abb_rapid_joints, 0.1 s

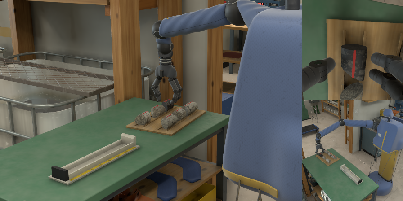R joints 99 35 -125 49 -71 25 -86, 972 -557 919, -1 0 -100, -98 -19 1, 59, tips 0 -41 177, 15 40 178, -15 40 178. Torso joints 727. Base. Camera -567 1261 1644, 64 -71 -29, -75 -66 -3
MoveAbsJ [98.8,35.2,-125.0,48.6,-71.5,24.6,-85.5], vmax, fine, tool0;
g_MoveTo 59.0;
Set_thumb [0.0,-41.2,176.5];
Set_index [15.2,40.3,177.5];
Set_middle [-15.2,40.3,177.5];
Set_torso [727.0];
Set_base [0.0,0.0,0.0];

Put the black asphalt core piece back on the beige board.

MoveAbsJ [97.8,35.4,-124.7,48.7,-70.5,24.1,-85.2], vmax, fine, tool0;
g_MoveTo 62.4;
Set_thumb [0.0,-42.9,176.8];
Set_index [15.2,42.1,178.4];
Set_middle [-15.2,42.1,178.4];
